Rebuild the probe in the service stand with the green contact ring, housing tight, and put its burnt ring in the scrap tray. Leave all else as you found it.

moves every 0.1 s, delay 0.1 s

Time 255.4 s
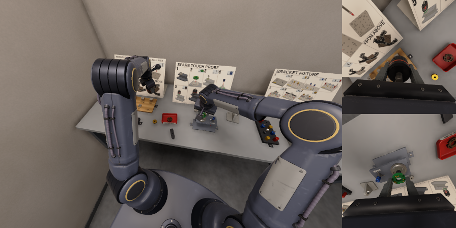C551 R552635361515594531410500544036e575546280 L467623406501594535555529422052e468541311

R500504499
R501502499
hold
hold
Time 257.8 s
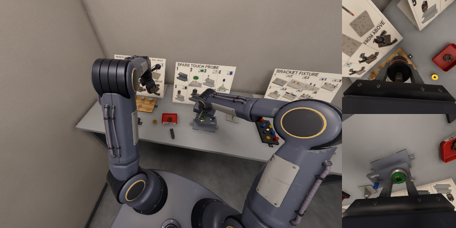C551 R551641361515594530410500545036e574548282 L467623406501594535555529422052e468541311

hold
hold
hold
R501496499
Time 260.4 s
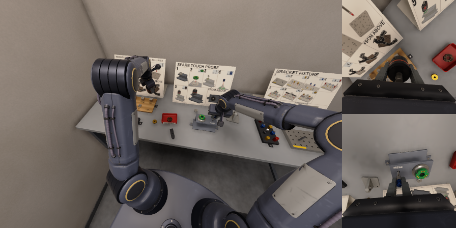C551 R568635357507594533402500521013e587545271 L467623406501594535555529422052e467541311

R482469505
R469482508
R461493509e486504518
R469507507
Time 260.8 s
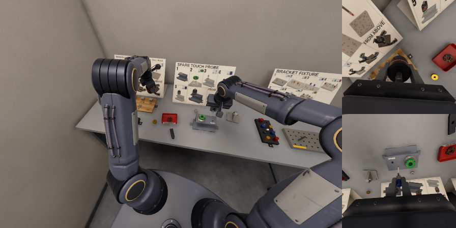C551 R560622359507594533402500521013e583543270 L467623406501593535555529422052e467541312

R483518503
R494525500
R498529499
R500526499
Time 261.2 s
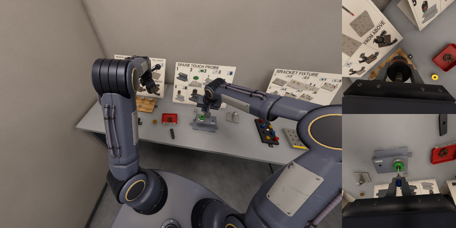C551 R551629361508594533402500521013e580545276 L467623406501594535555529422052e468541312

R501519499
R501510498
hold
hold
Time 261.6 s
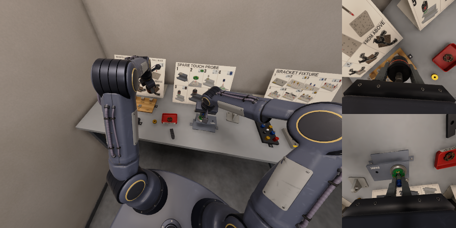C551 R551638361508594533402500521013e579547279 L467623406501594535555529422052e468541311

hold
hold
R500501499
R500503500
hold
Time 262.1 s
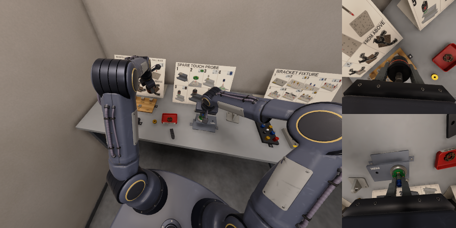C551 R551638361508594533402500521013e579547279 L467623406501594535555529422052e468541311

hold
hold
R500500498500500500529
hold
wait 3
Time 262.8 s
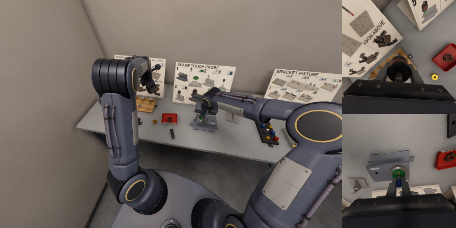C551 R551639361508594533402500521020e579548280 L467623406501594535555529422052e468541312

hold
R501499499
hold
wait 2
R500488499 L511499493499500500500
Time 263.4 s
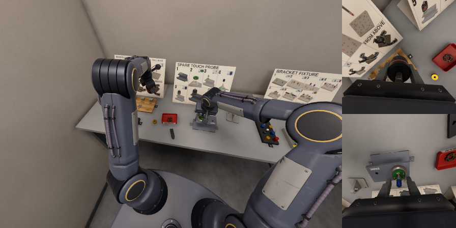C551 R551639361508594533402500521042e579548280 L467623406501594535555529422052e468541311

R501477499 L523499486497499500500
R507469496 L536498479496499500500
R516470492500500501504 L544499475495498500500
R530479487 L547500473494498500500
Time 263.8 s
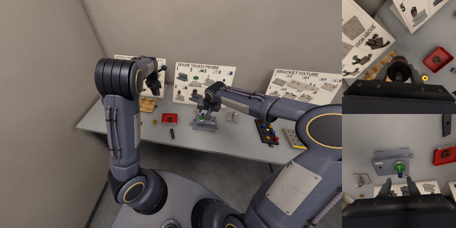C551 R553629361507594533402500521042e580546276 L478623400501595531556525421052e471540309

R541489482500500500507 L550499472494498500500
R547494479 L550499471494498500500
R547495479500500500507 L549500471494498500500
R547495479 L548500472494498499500
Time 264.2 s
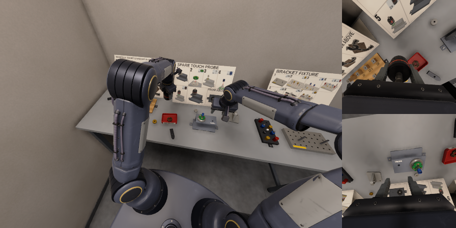C551 R571624353507594533402500521053e587542265 L499624388500597522558519421052e480539304

R547495479500500500503 L548499473494498499500
R548494479 L549499472494498500500
R547495480499500500503 L549500472494498500500
R545495481 L548500472494498499500
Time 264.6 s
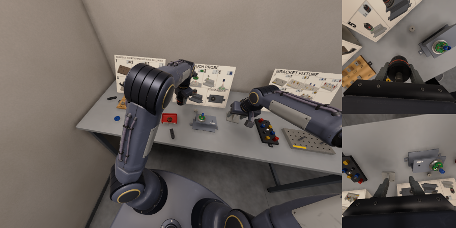C551 R591622345507594533402499521059e593540253 L520624377499599514561511422052e490540301

R541495482 L548500472493498499500
R532496485 L549499472493498499500
R521498490 L547500473494498500500
R510498495 L537505478496499500500
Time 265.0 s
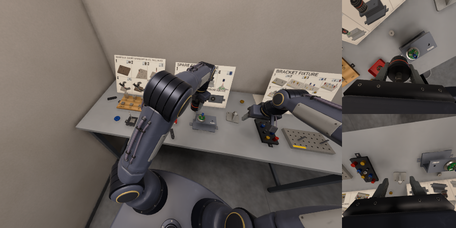C551 R607621339506594533402499521059e595540246 L541624365500600504564503423052e500544299

L526511484497499499500
L514520492
L504527497
L499526499
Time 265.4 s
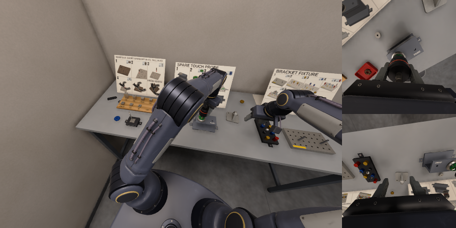C551 R608621338506594533402499521059e596540245 L551631360500600500565500424052e507548299

L498522499
L498512500500500500500
hold
hold
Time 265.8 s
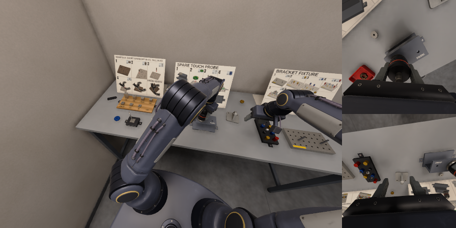C551 R608621338507594532402500521059e595540245 L551639360500600500565500424052e509550300

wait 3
R498499500 L498499499
hold
L498499500
R498499499
hold
hold
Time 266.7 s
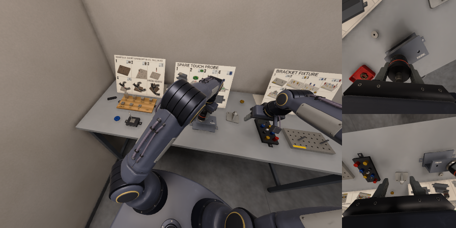C551 R608621338507594532402500521059e595540245 L551639360500600500565500424052e509550300

L499501499
L499503499
L498504499
L498504500
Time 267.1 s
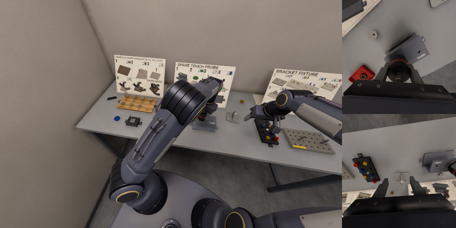C551 R608621338507594532402500521059e595540245 L551640360500600500565500424052e509551300

hold
L499500499
hold
hold
L499500499500525500500
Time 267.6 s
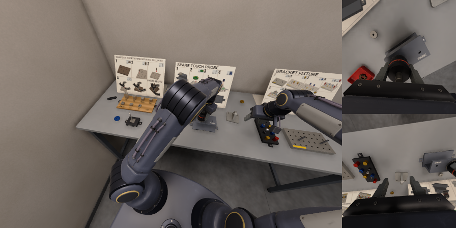C551 R608621338507594532402500521059e596540245 L551641360500600500565500424052e509551301

L499500499500550500500
L499500499500561500500
L499500499500560500500
L499500499500561500500
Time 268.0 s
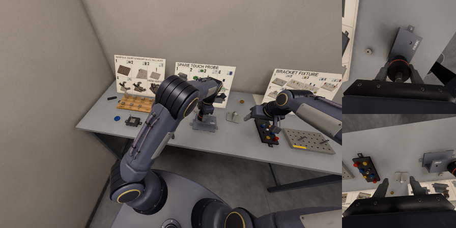C551 R608621338507594532402500521059e596540245 L551641360500600500500500400052e505550304

L499500498500560500500
L499500498500561500500
L499500498500561500500
L499500498500561500500
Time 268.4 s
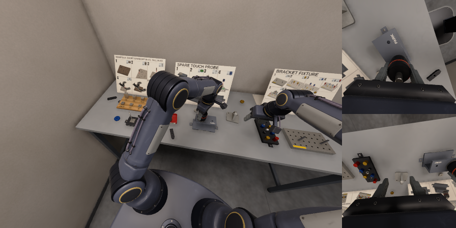C551 R608621338507594532402500521059e595540245 L551641360500600500422500438052e499550310

L499500498500559500500
L499500498500560501500
L499500498500562501500
L499500498499560501500
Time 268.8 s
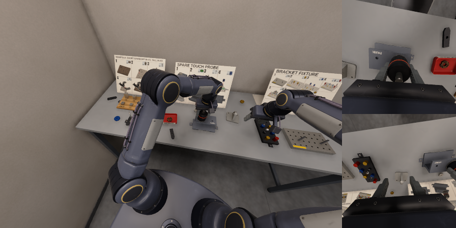C551 R608621338507594532402500521059e596540245 L551641360500600500403500522052e494551315

L498500498500560501500
L498500498500560501500
L498500498500561501500
L498500498500560501500
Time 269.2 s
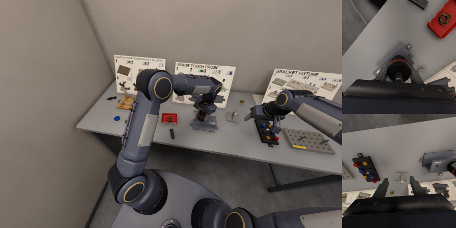C551 R608621338507594532402500521059e595540245 L551641360501600500456500590052e489552321

L498500499500561501500
L498500499500561501500
L498500499501561501500
L498500499501561501500
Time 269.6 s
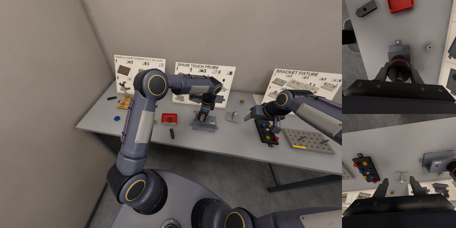C551 R608621338507594532402500521059e595540245 L551641360501600499544500590052e485555326

L498500499501560501500
L498500499501560501500
L498500499501560501500
L499500499500560500500e493513513
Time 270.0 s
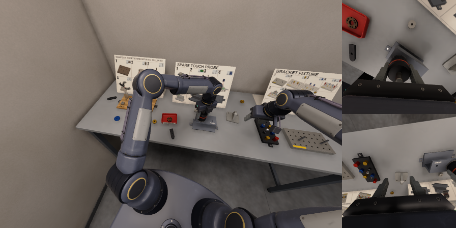C551 R608621338507594532402500521059e595540245 L551641360500600500598500522052e482559330

L499500499500561500500
L499500499500560500500
L499501499500556501510
L499501499500535501500
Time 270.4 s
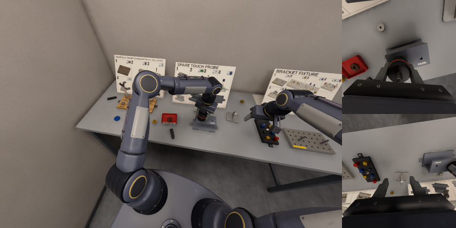C551 R608621338507594532402500521059e596540245 L551641360500600500578500438052e478564335

L499500499500513500500
hold
hold
hold
L499500500500475500500
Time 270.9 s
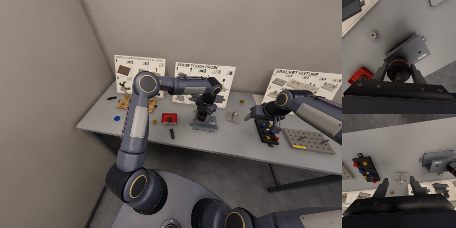C551 R608621338507594532402500521059e596540245 L551641360500600500563500422062e478565336

L499500500500450500500
L499499499501440500500
L500498499501439500500
L499499499500440500500
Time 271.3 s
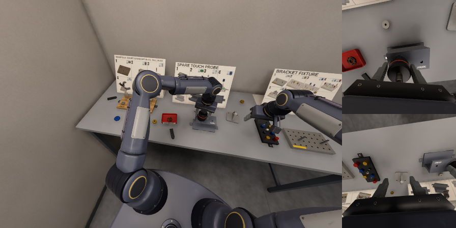C551 R608621338507594532402500521059e596540245 L551641360500600500596500470062e480562333

L499499499500440499500
L499499499500440500500
L499499499500441500500
L499499500500439500500
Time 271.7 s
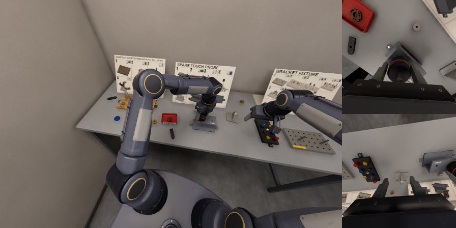C551 R608621338507594532402500521059e596540245 L551641360500600500583500555062e483558329

L499499499501440500500e507495492
L499499499501440500500
L499500499500441500500
L499500500500439499500
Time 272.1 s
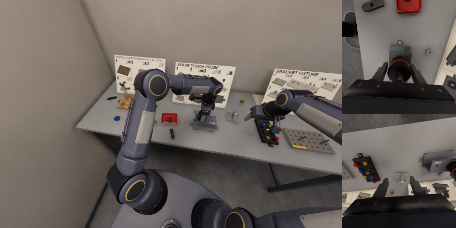C551 R608621338507594532402500521059e596540245 L551641360500600500508500600062e486555325

L500499499500439499500
L499499499500440500500
L499499499500439500500
L499499499501439500500
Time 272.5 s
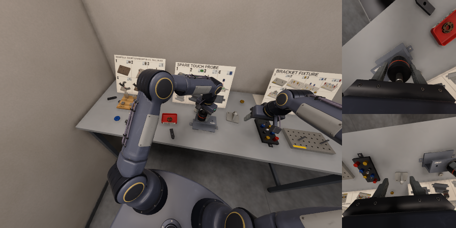C551 R608621338507594532402500521059e596540245 L551641360500600500435500576062e490552320

L499499499501439500500
L499499499500439500500
L499500500500439499500
L499500499500439499500
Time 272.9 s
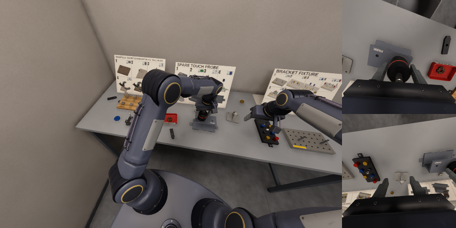C551 R608621338507594532402500521059e595540245 L551641360500600500400500497062e495550314

L499499499500440500500
L499499499501439500500
L499499499501440500500
L499499499500440500500
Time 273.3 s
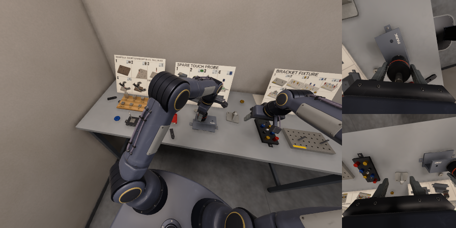C551 R608621338507594532402500521059e595540245 L551641360500600500450500413062e501550309

L499499500500440500500
L499499500501439500500
L499500499501445500480
L499500499500464499500
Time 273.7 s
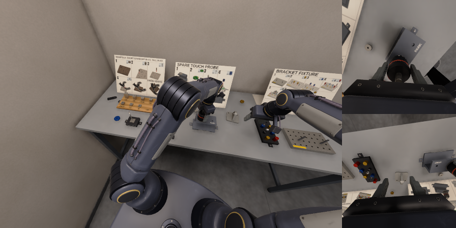C551 R608621338507594532402500521059e595540245 L551641360500600500526500403062e507551303

L499500499500486500500
L498499500
hold
hold
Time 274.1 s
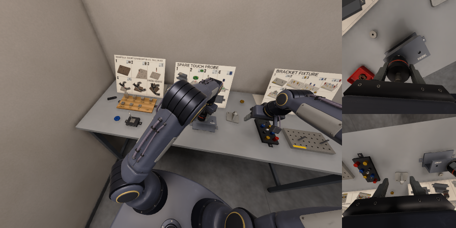C551 R608621338507594532402500521059e595540245 L551641360499600500565500424052e510551301

hold
hold
L499499499500525500500
L499499499500550500500
L499499499500561500500
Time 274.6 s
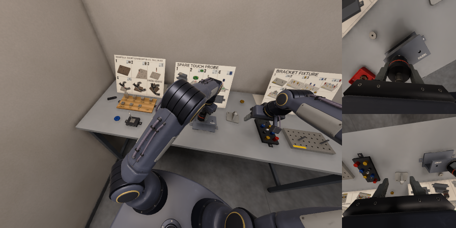C551 R608621338507594532402500521059e595540245 L551641360500600500554500416052e508551302

L499499499500560500500
L499499499500560500500
L499499499500561500500
L499499498499561500500
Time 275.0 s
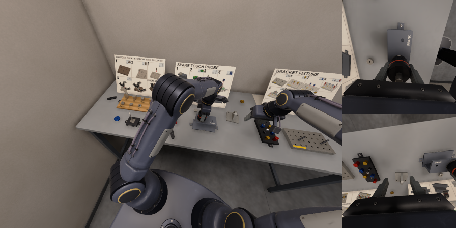C551 R608621338507594532402500521059e595540245 L551641360500600500479500402052e502550307

L499499498499560500500
L499499498499560500500
L499499498499560500500
L499499498499560501500
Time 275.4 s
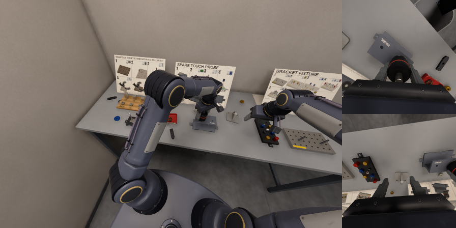C551 R608621338507594532402500521059e595540245 L551641360500600500406500467052e496550313

L499499498499560501500
L499499498499561501500
L499499498500560501500
L499499499500561501500
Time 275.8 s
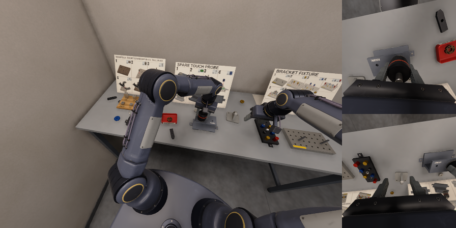C551 R608621338507594532402500521059e596540245 L551641360501600500415500553052e491552318

L499499499500561501500
L499499499500560501500
L499499499500561501500
L499499499500561501500
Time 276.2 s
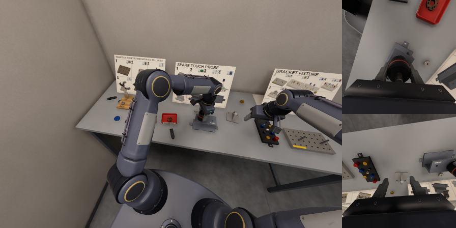C551 R608621338507594532402500521059e596540245 L551641360501600500489500599052e487554323

L499499499500560501500
L499499499500560501500
L499499499500561501500
L499499499500561501500
